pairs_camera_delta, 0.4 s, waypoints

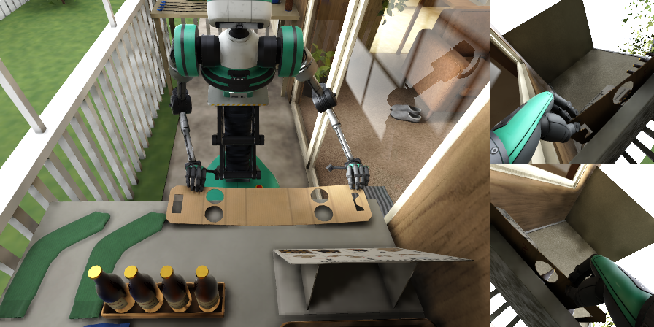R -172 99 1039, 7 76 -65, 30 -64 -71, 0, tips 16 42 124, 21 54 125, 5 52 125, -13 48 121, -27 50 110. L 415 91 1050, -16 77 -62, 25 64 73, 0, tips 18 -41 124, 26 -53 125, 4 -50 125, -13 -48 122, -28 -49 109. Base. Camera 865, 3 -67 -74

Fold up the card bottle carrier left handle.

R: position x=-27 y=-14 z=-51 rotation rx=-0.3 ry=-10.9 rz=+9.4 grip=+1 thumb thumb_x=+3 thumb_y=+27 thumb_z=-14 index index_x=-1 index_y=-15 index_z=-7 middle middle_x=+0 middle_y=-7 middle_z=-4 ring ring_x=+1 ring_y=-4 ring_z=-2 | L: position x=-54 y=-26 z=-62 rotation rx=+0.6 ry=+10.6 rz=-9.6 thumb thumb_x=+1 thumb_y=-30 thumb_z=-15 index index_x=-5 index_y=+15 index_z=-7 middle middle_x=+1 middle_y=+7 middle_z=-4 ring ring_x=+1 ring_y=+5 ring_z=-2 little little_x=+0 little_y=+0 little_z=+0 | base forward=+0 left=+0 turn_left=+0.0
